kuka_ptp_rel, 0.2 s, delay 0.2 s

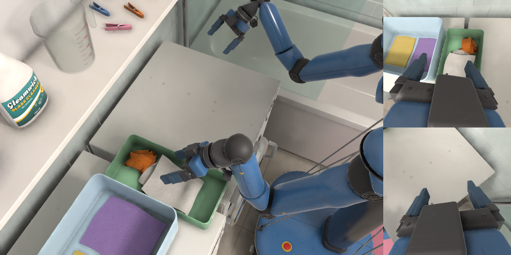R joints 23 34 102 45 -110 -58, 629 -290 998, 49 51 -71, 82 -54 17, 94. L joints 7 25 137 -7 -113 -20, 561 301 1071, 74 20 -64, 0 -96 -30, 94. Torso joints 569. Base. Camera 342 693 1995, 20 -49 -85, -93 -38 0

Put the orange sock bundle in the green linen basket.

END
